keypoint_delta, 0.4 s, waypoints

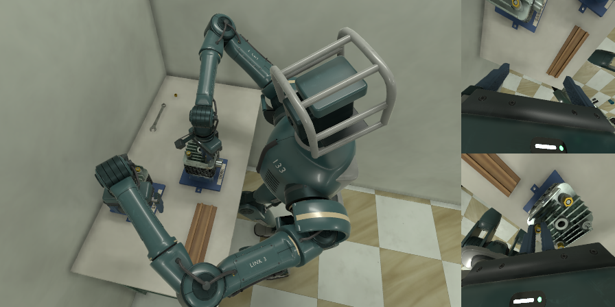R -74 820 521, 0 100 0, -70 0 72, 12. L -249 739 292, 0 100 0, 100 0 2, 110. Base. Camera 1016, 1 84 54, 100 -1 0

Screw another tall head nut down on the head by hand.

R502500499475500496524500505 L500499500 B500500500
